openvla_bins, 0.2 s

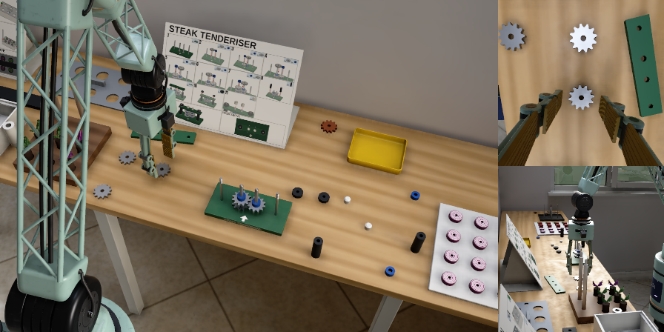R -254 -17 1584, -1 64 77, 49 -67 56, 71. Base. Camera 1265, 1 -64 -77

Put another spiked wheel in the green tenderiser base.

128 136 137 128 128 128 103 128 128 128
